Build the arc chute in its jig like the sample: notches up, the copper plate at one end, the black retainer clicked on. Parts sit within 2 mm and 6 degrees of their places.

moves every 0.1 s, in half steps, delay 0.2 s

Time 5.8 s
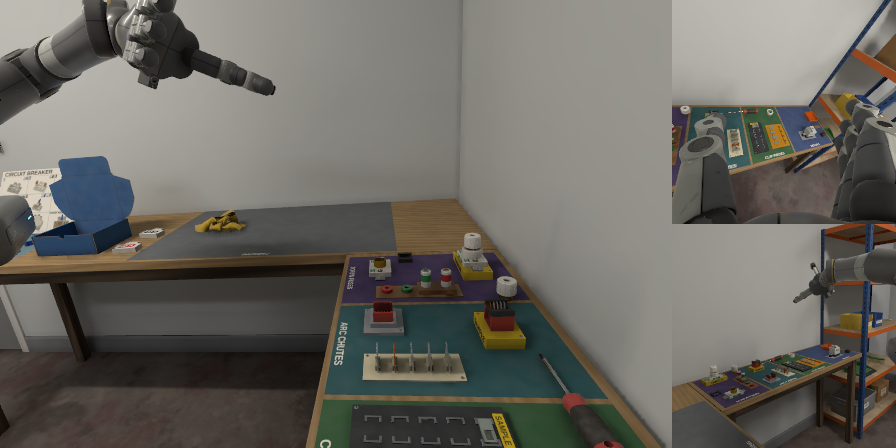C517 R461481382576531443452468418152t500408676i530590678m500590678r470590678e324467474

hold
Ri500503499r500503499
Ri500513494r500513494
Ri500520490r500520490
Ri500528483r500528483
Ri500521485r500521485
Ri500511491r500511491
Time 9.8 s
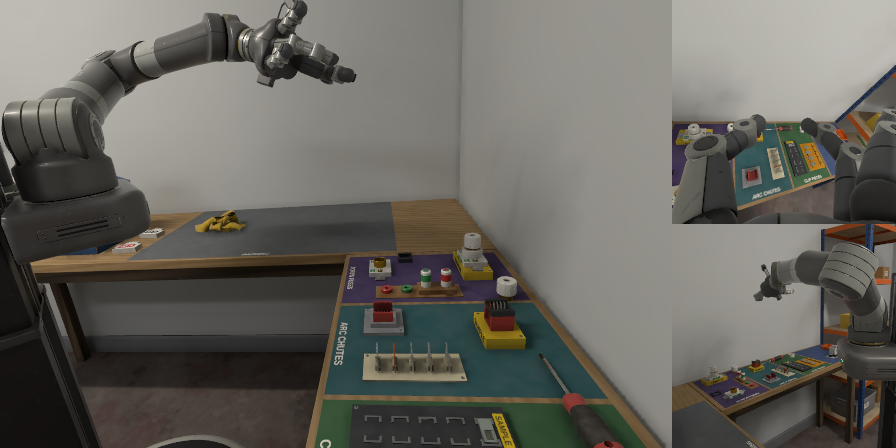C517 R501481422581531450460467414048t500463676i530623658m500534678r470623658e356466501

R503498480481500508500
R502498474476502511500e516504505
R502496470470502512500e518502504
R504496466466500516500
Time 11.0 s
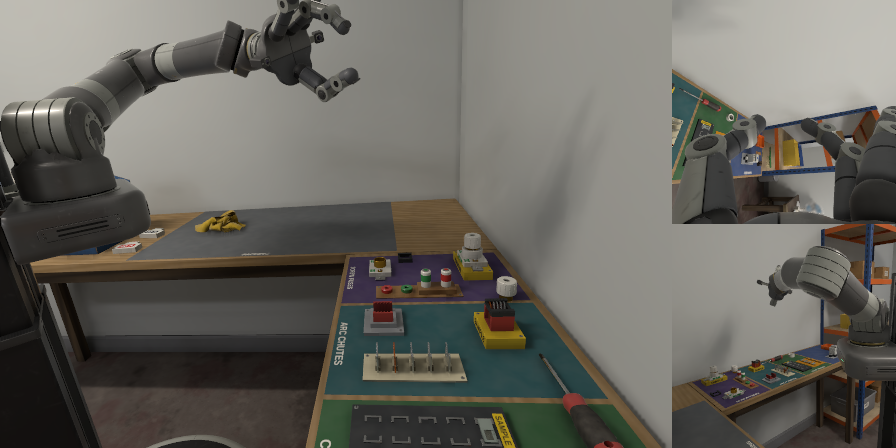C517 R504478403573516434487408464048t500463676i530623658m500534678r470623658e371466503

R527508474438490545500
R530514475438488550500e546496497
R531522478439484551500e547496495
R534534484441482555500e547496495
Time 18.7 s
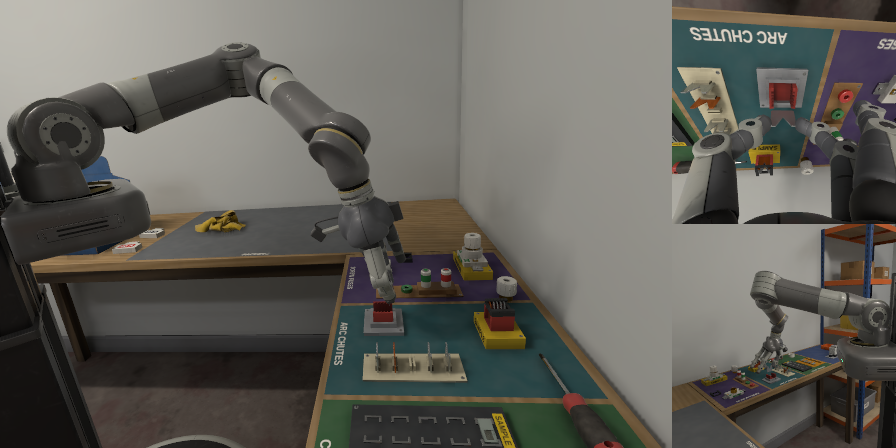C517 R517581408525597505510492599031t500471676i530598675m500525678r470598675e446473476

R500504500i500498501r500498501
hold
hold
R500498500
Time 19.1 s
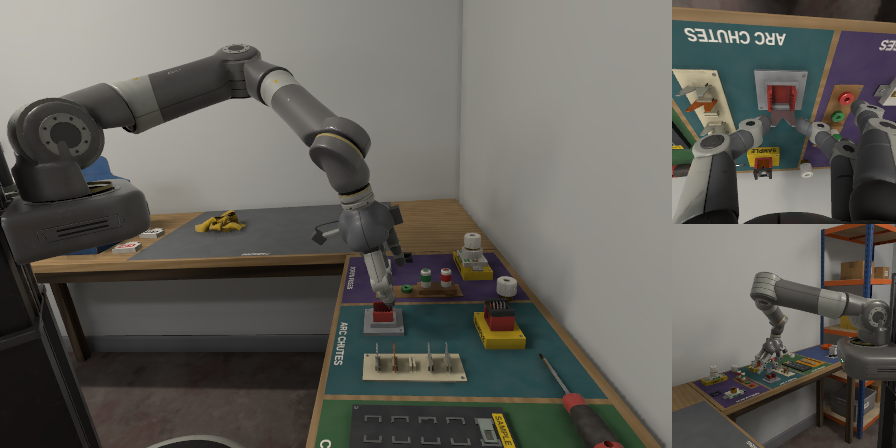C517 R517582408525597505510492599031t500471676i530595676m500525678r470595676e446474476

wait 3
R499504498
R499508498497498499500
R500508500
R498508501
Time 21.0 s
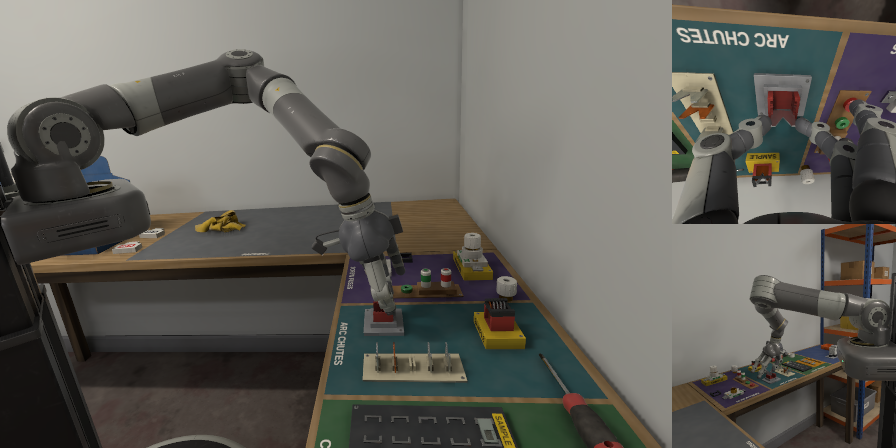C517 R517587408525597505509493599031t500471676i530594677m500525678r470594677e447477477

Rt500499500m500501500
Rt500498500m500502500
Rt500497500m500503500
Rt500497500
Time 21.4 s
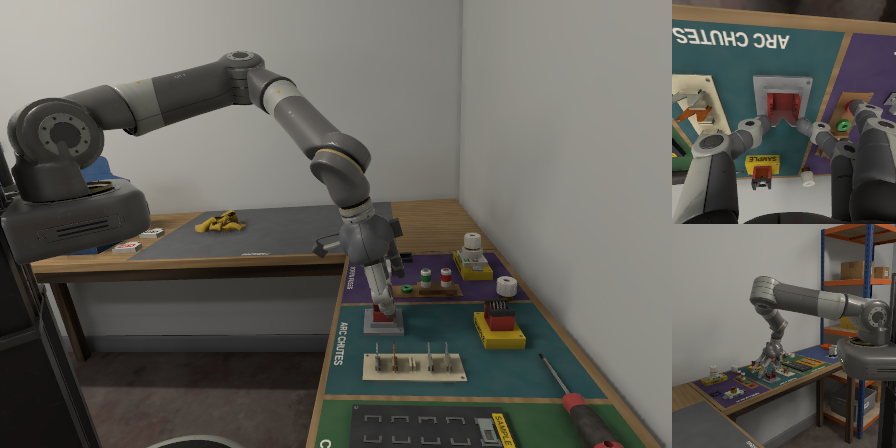C517 R517588408525597505509493599034t500470676i530594677m500527678r470594677e447478476

Ri500504498m500503500r500504498
Rt500499500i500517491m500502500r500517491
R499496498t500497500i500523486m500504500r500523486
R496478493t500496500i500521486m500504500r500521486e496492502
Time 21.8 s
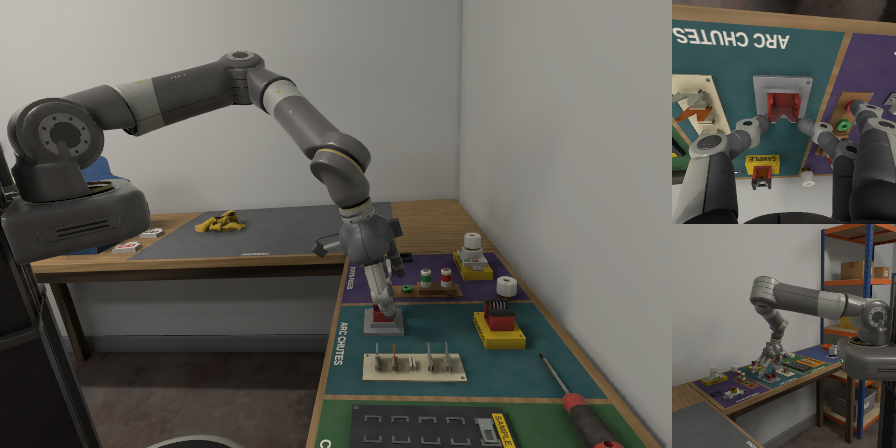C517 R517588408525597505509493599039t500467676i530595676m500529678r470595676e447478476

R495462482499500498500i500514490r500514490
R486468453499500494500t500498500i500508493r500508493
R476484422497502490500i500505496r500505496
R470496407494502489500e527508470
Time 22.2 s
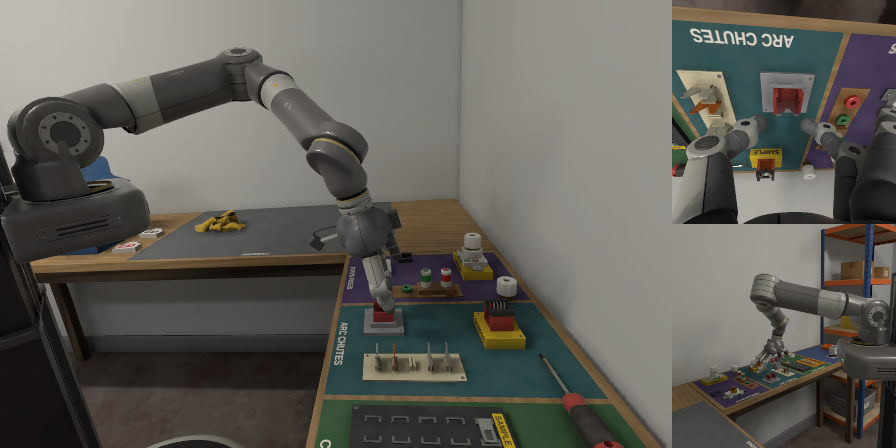C517 R516583405526596504509493599047t500464676i530621660m500534678r470621660e447476476

R470504407493500488500e532518467
R472516415494500489500e536522462
R477526424495502491500e535524460
R483536452e526528472
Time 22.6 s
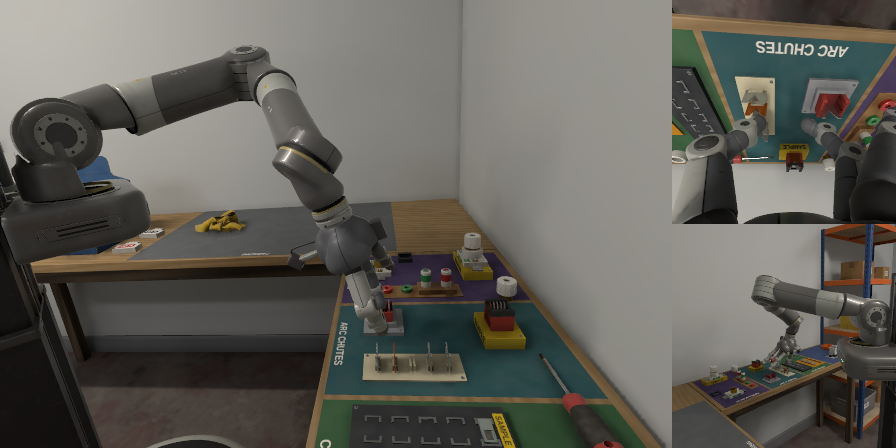C517 R510582385534594500509496599047t500463676i530625657m500534678r470625657e452476470

R493538483499500498500e516528487
R499528498e507520496
R500516500e503514501
R500506500e501508502
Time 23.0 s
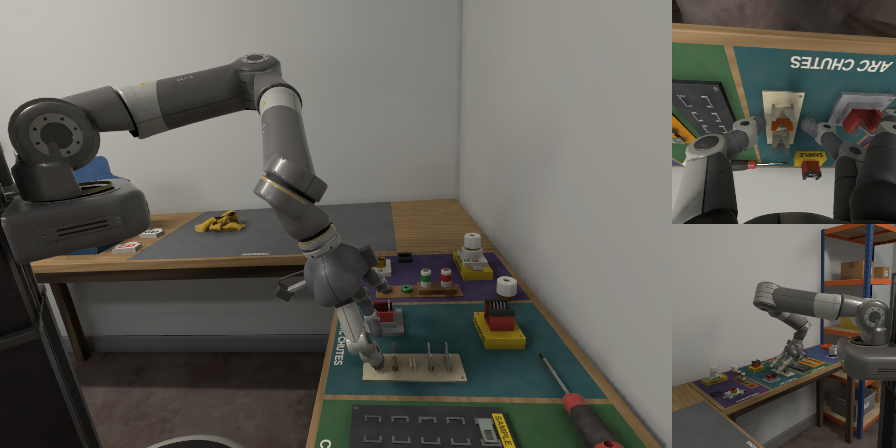C517 R507590376537593499510497599047t500463676i530625657m500534678r470625657e459482463

R501504502e500502500
hold
hold
hold
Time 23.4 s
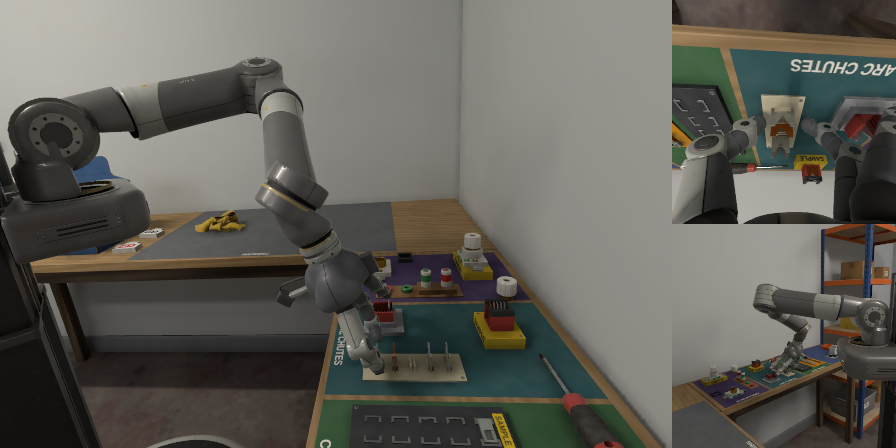C517 R508592377537593499510497599047t500463676i530625657m500534678r470625657e459484463

hold
Rt500505500m500494500
hold
Rt500505500m500494500
Rt500505500m500494500
Rt500505500m500494500
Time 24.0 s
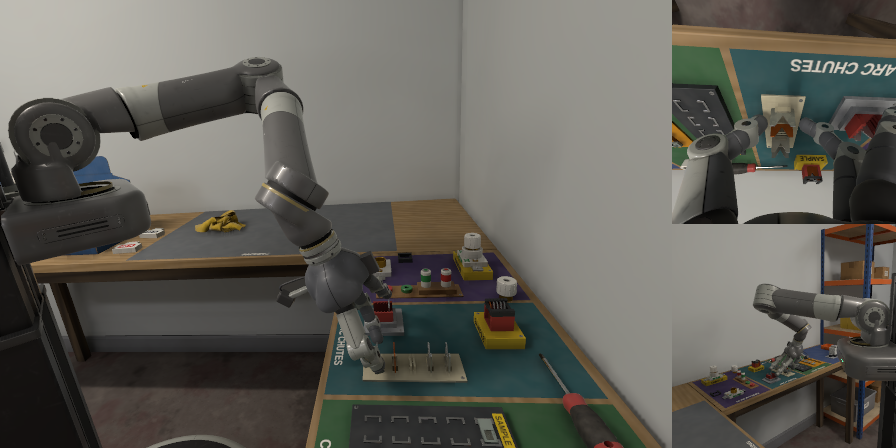C517 R508592377537593499510497599043t500465676i530625657m500532678r470625657e459484463

Rt500505500m500494500
Rt500502499m500496498
Rt500505498i500497502m500492497r500497502
Rt500508497i500493506m500487495r500493506
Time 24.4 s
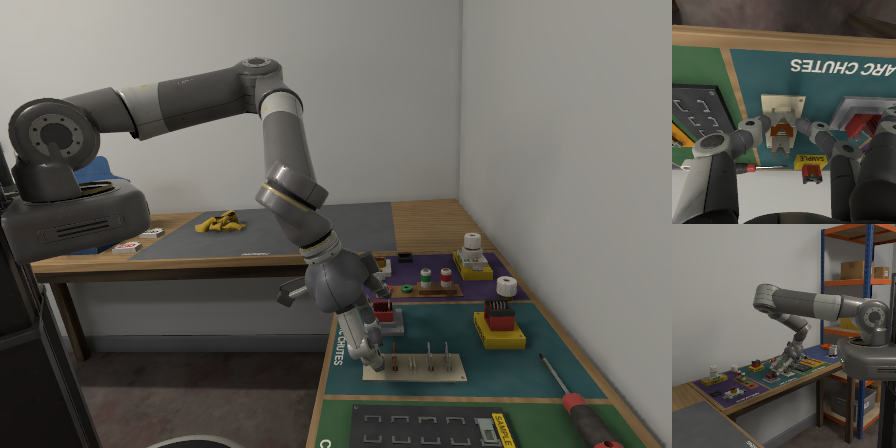C517 R508592377537593499510497599033t500470676i530625657m500526679r470625657e459484463

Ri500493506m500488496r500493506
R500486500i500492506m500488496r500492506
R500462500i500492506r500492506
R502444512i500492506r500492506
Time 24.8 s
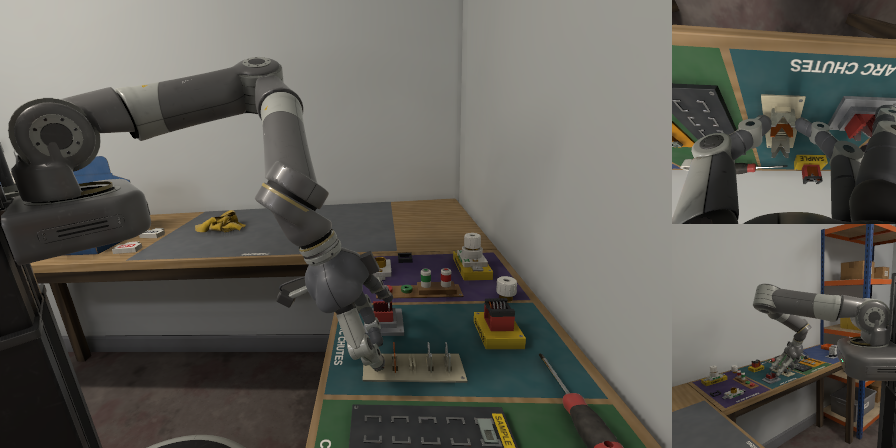C517 R507591377537593499510497599031t500471676i530618663m500525678r470618663e459484463

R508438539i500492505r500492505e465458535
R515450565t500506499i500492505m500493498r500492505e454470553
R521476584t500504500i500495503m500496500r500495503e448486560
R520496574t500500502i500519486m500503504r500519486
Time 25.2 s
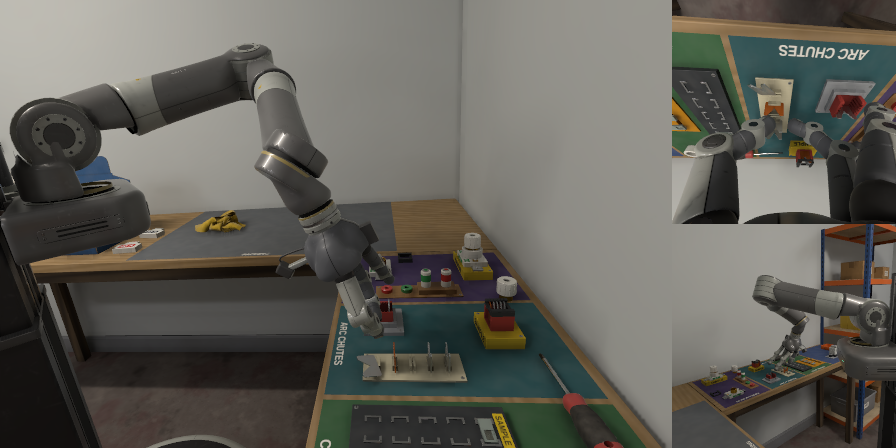C517 R509579382538593499510497599014t500477674i530608670m500514674r470607670e454476467

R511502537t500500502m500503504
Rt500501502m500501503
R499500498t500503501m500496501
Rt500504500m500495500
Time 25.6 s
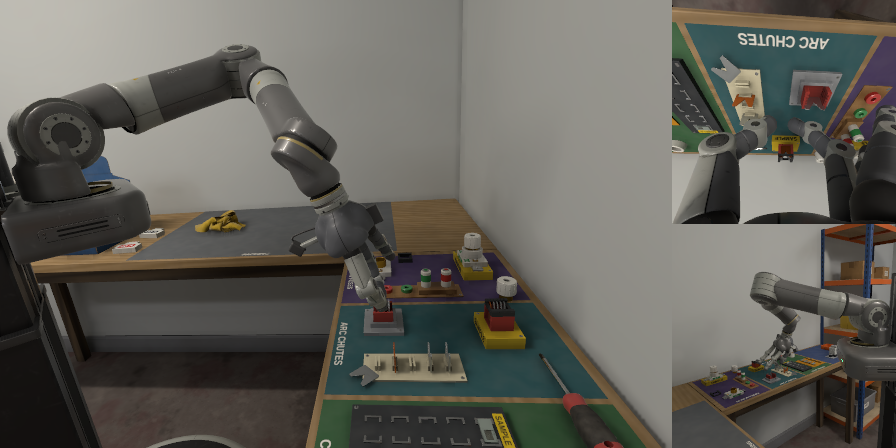C517 R512578394537593498510498599014t500478675i530622660m500516678r470622660e446474476

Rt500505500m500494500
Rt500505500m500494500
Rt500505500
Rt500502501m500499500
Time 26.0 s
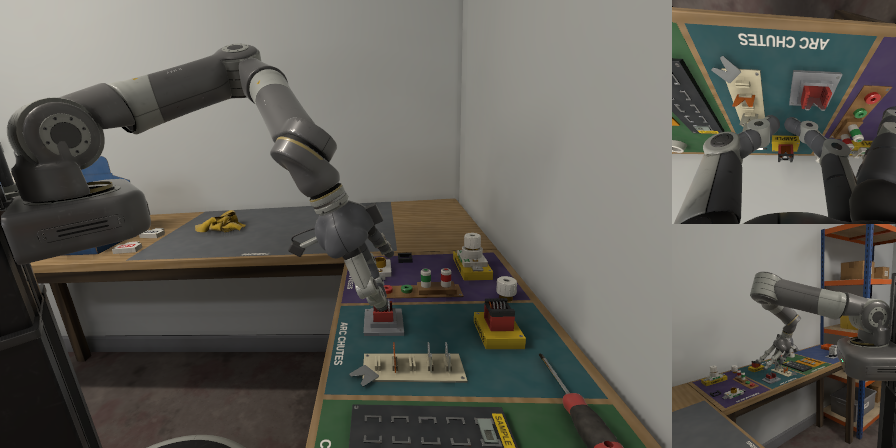C517 R512578394537593499510497599004t500483676i530625657m500510678r470625657e446474476

Rt500487506m500515505
Rt500460509m500543508
Rt500438504m500568502
Rt500444498m500555498
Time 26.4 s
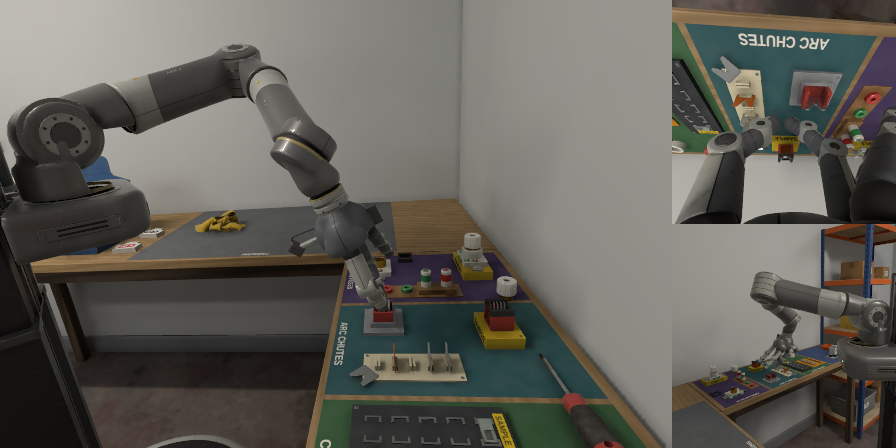C517 R512578394537593499510497599014t500479679i530625657m500516682r470625657e446474476

Rt500461494m500538494
Rt500476492m500522493
Rt500484494m500513495
Rt500489495
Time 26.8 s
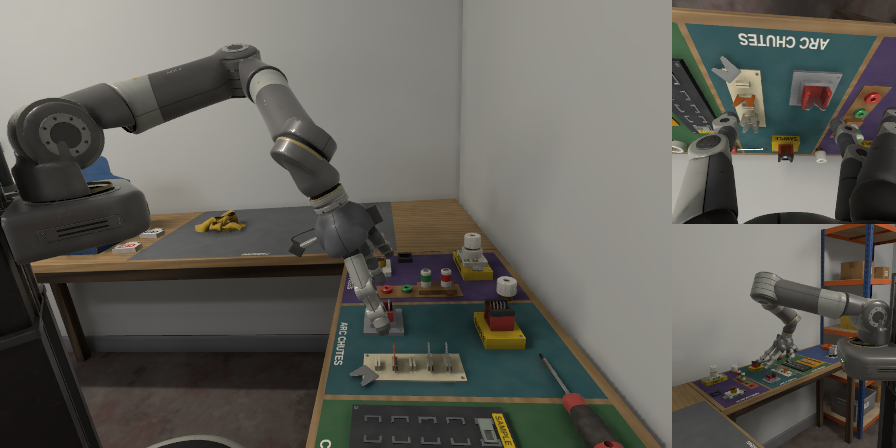C517 R512578394537593499510497599138t500419681i530625657m500581682r470625657e446474476

R499500498498496501500t500500498m500497499
R499500494496482502500t500510499m500488500
R497500490496468505500t500511500m500488500
R496500484492456507500t500510499m500489499
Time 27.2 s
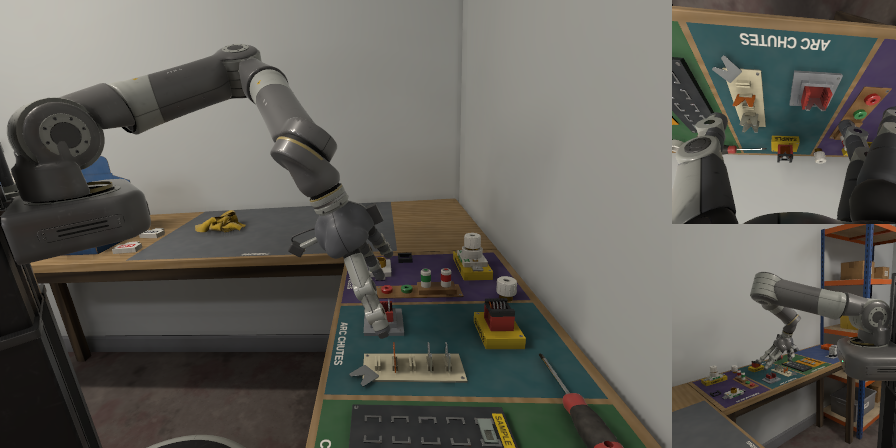C517 R512578394537593499507498600152t500411677i530625657m500586678r470625657e446474476

R496500484490450507500t500508499m500489499e523520480
R494500485490446507500t500507500m500489500e523522480
R494500485491446509500t500506500m500488500e523520479
R495500482491448509500t500507500m500487501
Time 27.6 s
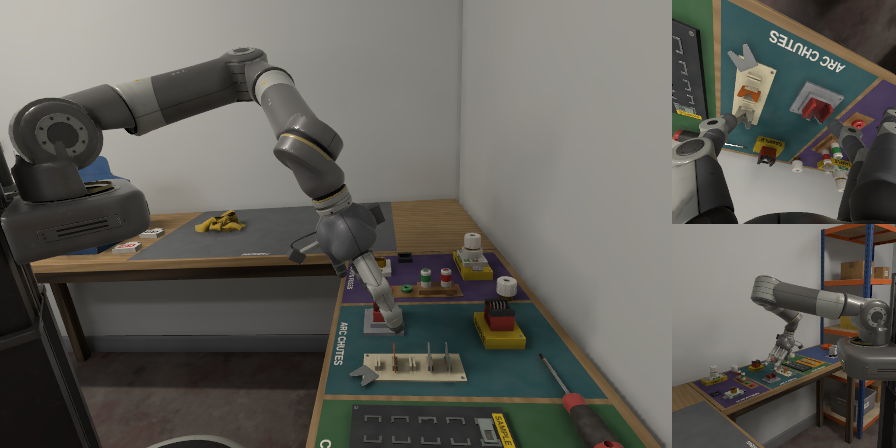C517 R511578391531595505472504596123t500424676i530625657m500570678r470625657e451476472

R496500484490446507500t500508499m500488500
R494500485490446507500t500508500m500488500
R494500485490448507500t500508500m500488498e513526491
R496500484490448507500t500509500m500488493e513530491
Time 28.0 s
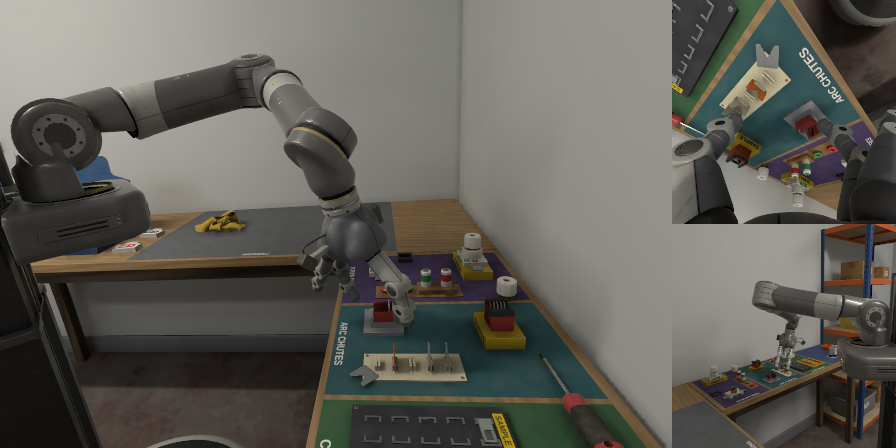C517 R509578388522597510435507575100t500432676i530625657m500555678r470625657e455481468

R495500487491446509500t500510500m500488487
R495500487491446509500t500510500m500488485
R494500485490448507500t500510500m500490489
R495500487490448507500t500509498m500497495
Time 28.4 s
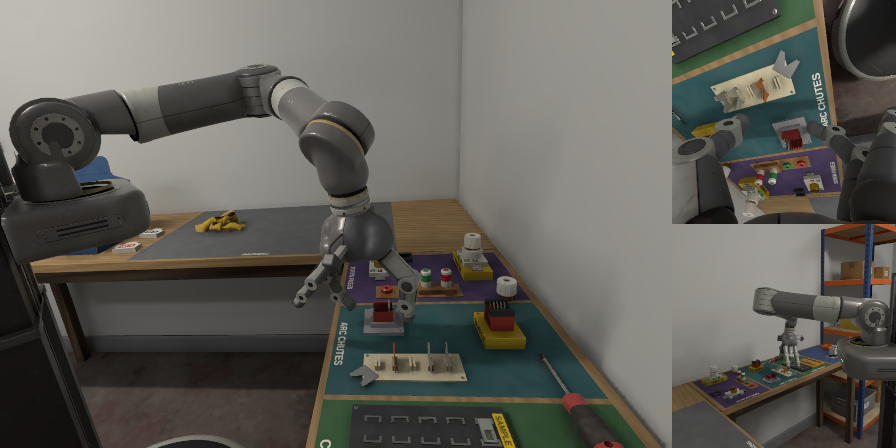C517 R508578384511599510409506542074t500442676i530625657m500538668r470625657e458486465

R495500487489446508500t500511491m500498498e502538504
R495502487489446508500t500512487e499542507
R493502488490446507500t500512484m500498500e498536508
R493500488494446506500t500510492m500499500e498532505
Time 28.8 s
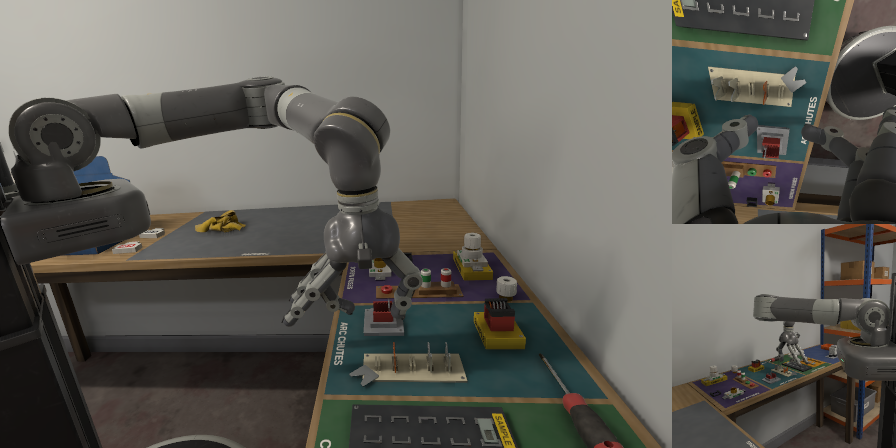C517 R506578381501600504400501501054t500455671i530625657m500532660r470625657e459492464

R494500485495446503500t500501502i500498502m500495498r500498502
R492502486496446502500t500496504i500500499m500499500r500500499
R492502486498446501500t500500497m500501500
R492502486498446501500t500503495i500501499m500502501r500501499
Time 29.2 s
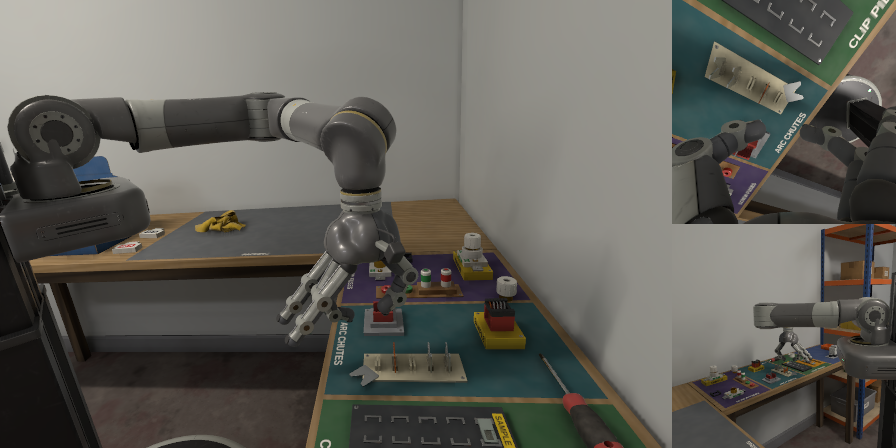C517 R505578378497600499408497460042t500464662i530624657m500529659r470624657e459500465

R492504486500446500500t500504496e498532501
R492504486499446498500t500499500m500499500
R491504484498446501500t500498500m500501500
R492506486498444501500t500502499i500503497m500501500r500503497
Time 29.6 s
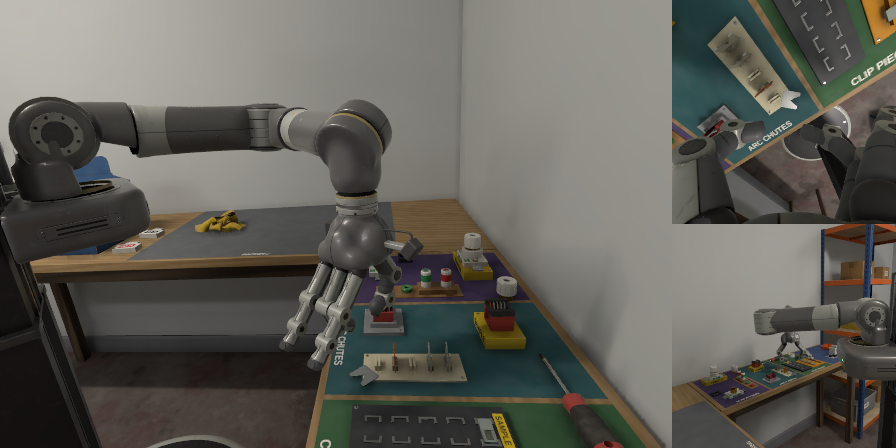C517 R503579375497600497429496430042t500465659i530622660m500530660r470622660e459506465

R493508488500444500500
R493508488500446500500
R493508488500446500500e497538495
R494512489500444500500e498538492
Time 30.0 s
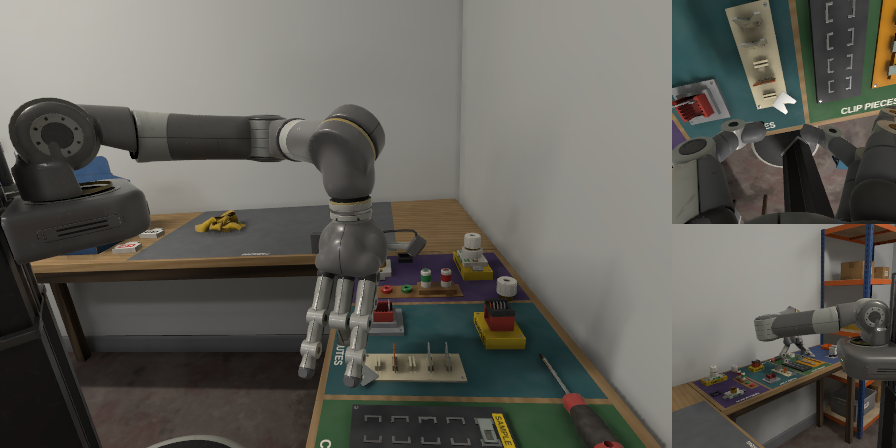C517 R502580372499600496470496405042t500466658i530622659m500531660r470623659e459512464

R494514489498444501500m500499500e496536493
R495514491497446499500e494534494
R497514495499446498500e494534494
R498516496500444500500e494534494
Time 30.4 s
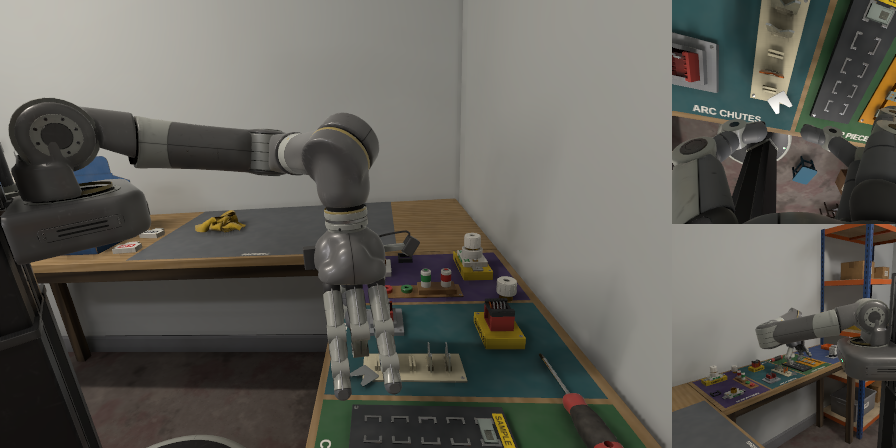C517 R500583369500600495507495400041t500467658i530622659m500531660r470622659e459520463

R499520498500448500500e493534495
R499524498500458500500
R500526500500470500500
R500528500500486500500
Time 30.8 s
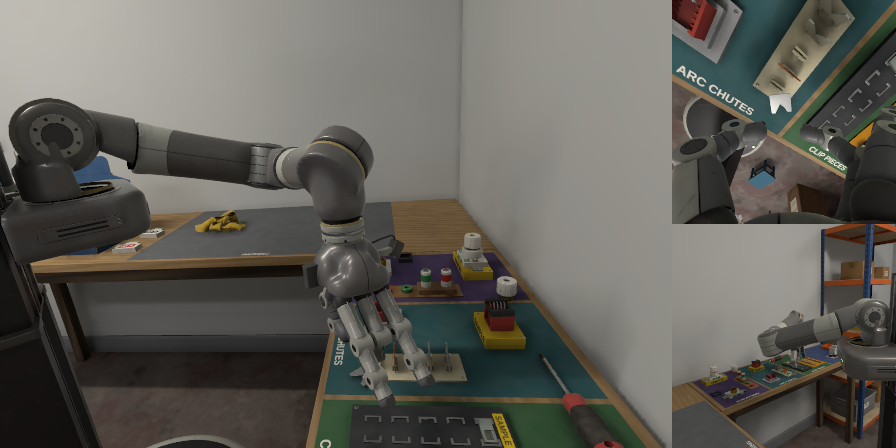C517 R500587369503600495547495412040t500467658i530622659m500530660r470622659e457528461

R500526500
R500524500
R500518500
R500510500
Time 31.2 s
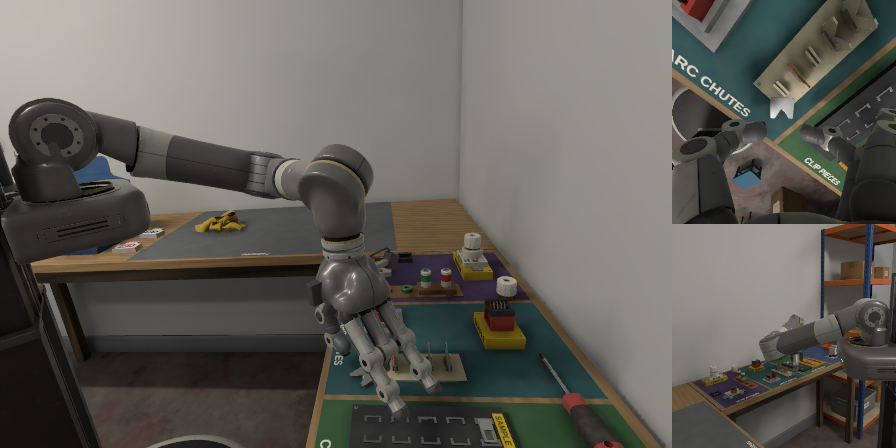C517 R500593368503600496559495419040t500467658i530622659m500530660r470622659e456532461

R500506500
hold
hold
hold
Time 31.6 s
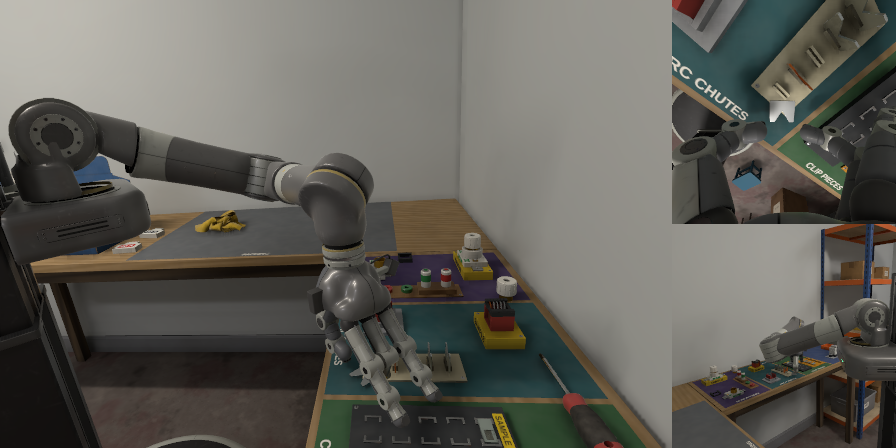C517 R500595368503600496559494419040t500467658i530622659m500530660r470622659e455534461

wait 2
R500508500
R499516498
R499522498
R499520498499498498500
R499514498
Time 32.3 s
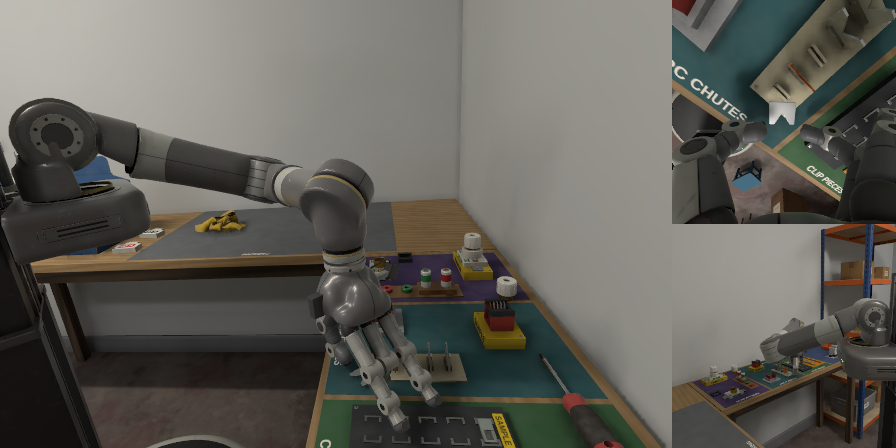C517 R500598368503600496559495419040t500467658i530622659m500530660r470622659e455535460

R498510501
R500506500
R500502500
hold
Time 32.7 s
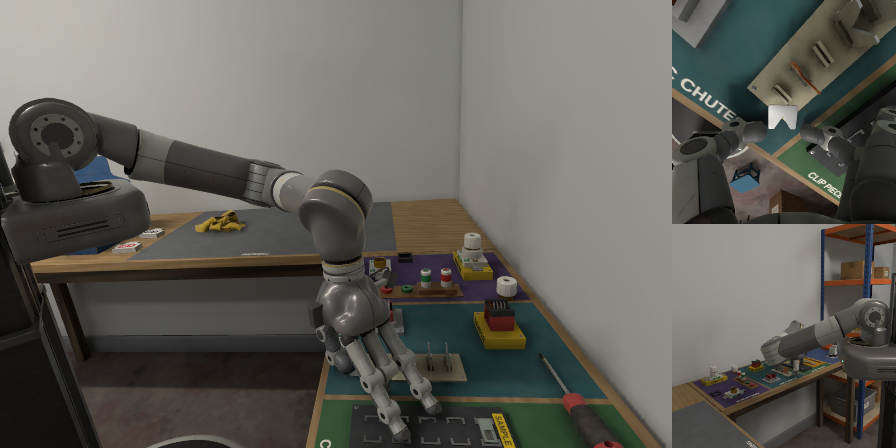C517 R500601368504600495559494420040t500467658i530622659m500530660r470622659e454537460

Rt500505500i500502498m500496500r500502498
Rm500495500
Rt500505500m500495500
Rt500504500i500503497m500495500r500503497
Rm500495500
Rt500503500m500495500
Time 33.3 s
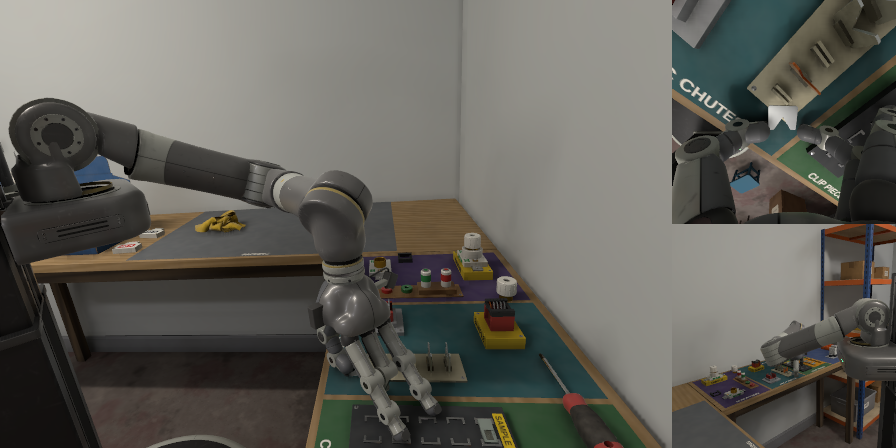C517 R500601368504600495559494420032t500471658i530621660m500526660r470621660e454537460

Rt500499500m500499500
Rt500500498i500502498m500497498r500502498
Rt500502498i500498501m500495497r500498502
R500494500i500495504m500496498r500495504
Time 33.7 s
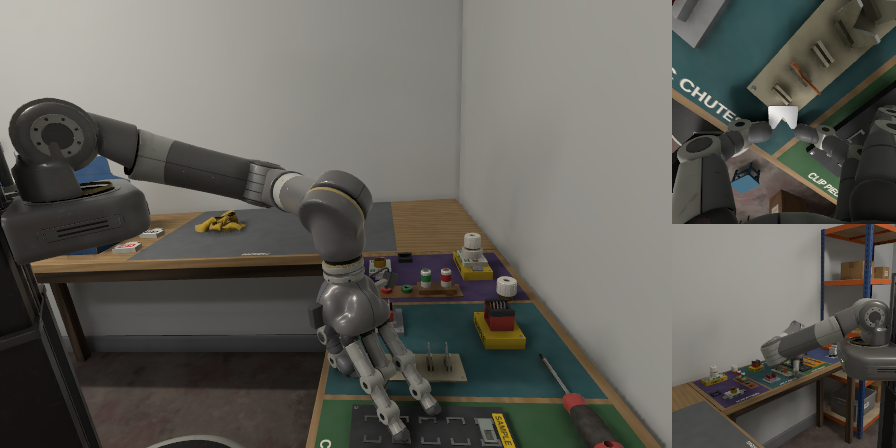C517 R500601368504600495559494420027t500473659i530621661m500523661r470621660e454537460

R500482500t500504499i500495504m500495498r500494505
R500466500i500497503r500494504
R500454500i500498501r500495504
R500456500t500503499r500496503e509480500
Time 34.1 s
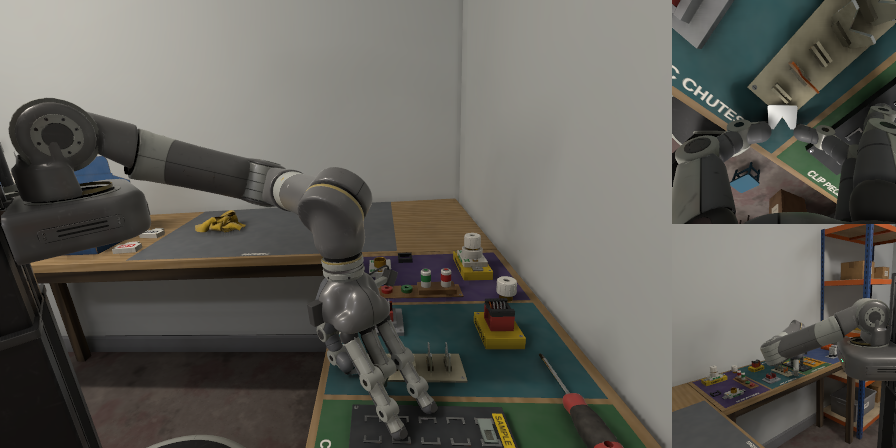C517 R500599368504600495559494420027t500472658i530613666m500522660r470616664e454536461

R500464500i500497502r500495503
R500476500i500495503r500499501
R500486500
R500494500
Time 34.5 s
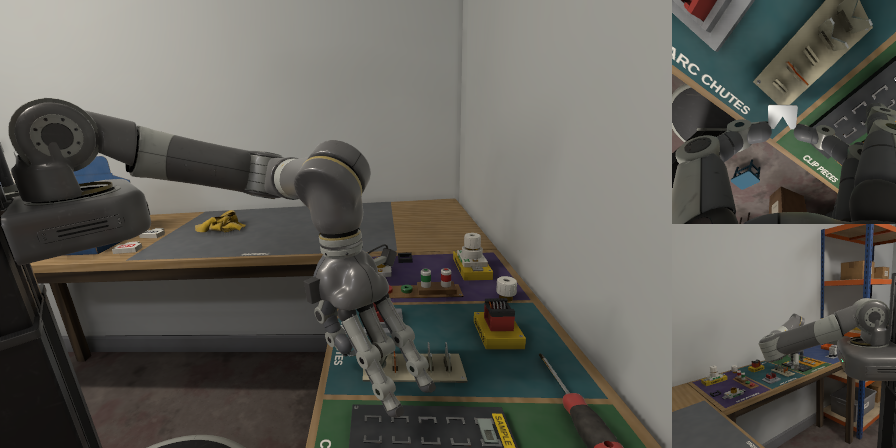C517 R500590368504600495559494420027t500472658i530611668m500522660r470610669e456532461

R500496500i500496502
hold
Ri500496502
Ri500496502r500501499
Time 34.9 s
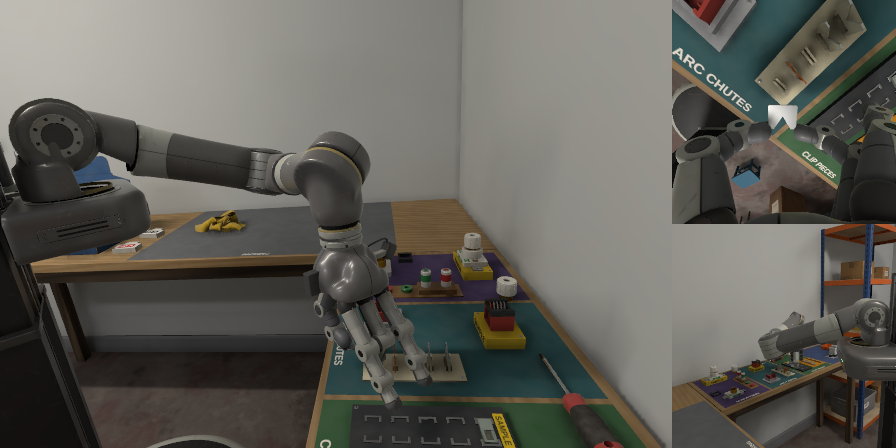C517 R500588368504600495559494420027t500472658i530606671m500522660r470609669e456531461

hold
hold
R500486500501502502500
R501474502501506502500
R503466510501514506500
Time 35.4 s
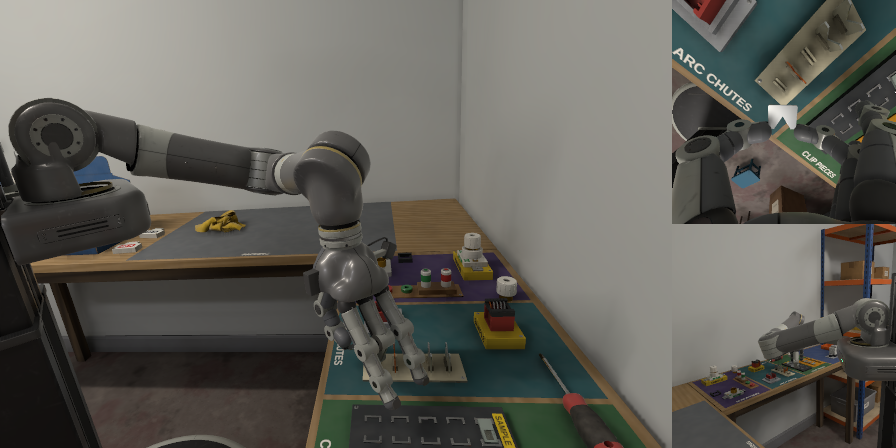C517 R500588368504600495559494420027t500472658i530601674m500522660r470607671e456530461

R507466521503524510500
R511476528506530511500
R511490528507532512500
R511498528507534512500
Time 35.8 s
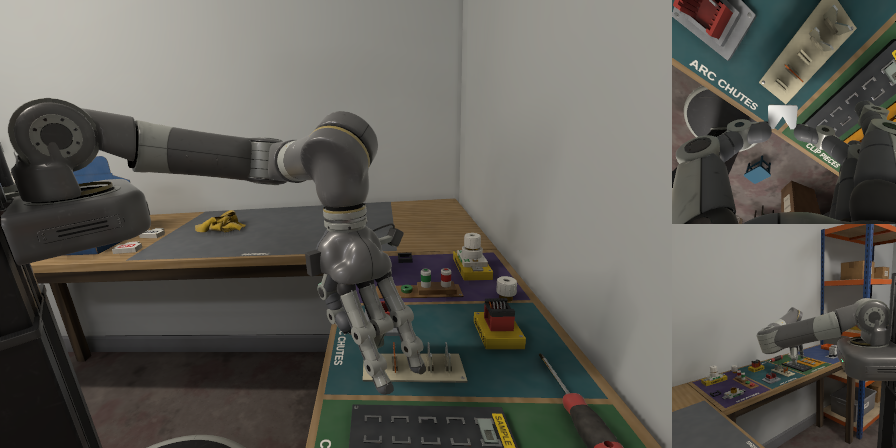C517 R500581370499600496551497414027t500472658i530600674m500522660r470606671e458523462

R511498528507534512500
R511498528507534512500
R510500526507534512500e510468490
R510500526506534511500e509472491
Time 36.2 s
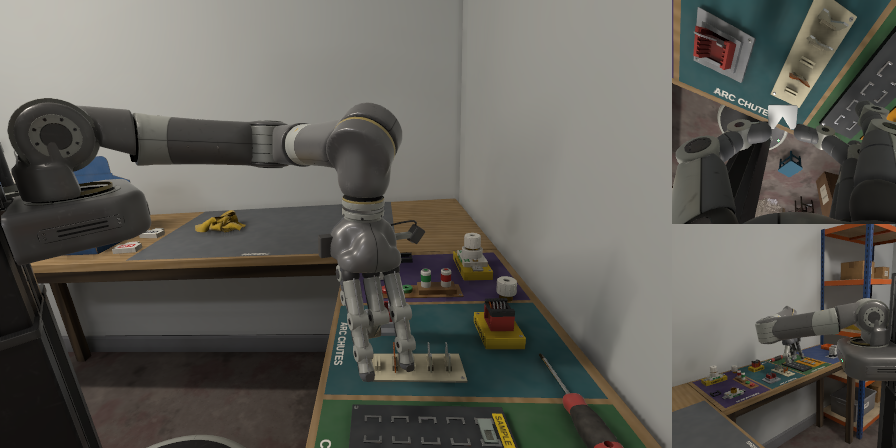C517 R502580376491600502530504405027t500472658i530600674m500522660r470606671e461514461

R510500526507532512500
R510498526507532512500
R510500526507534512500
R510500526507534512500
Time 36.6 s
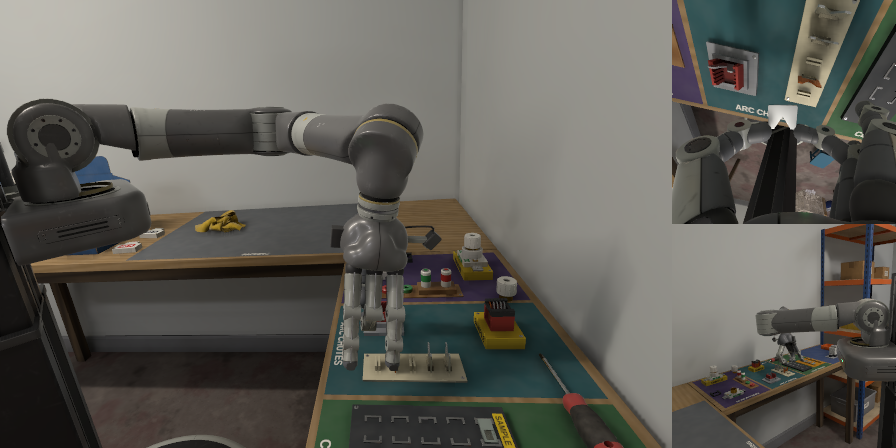C517 R505580383483598511500511401027t500472658i530600674m500522660r470606671e463507458

R510500526506534511500
R510500526506534511500
R508500527507534512500
R508500527507534512500
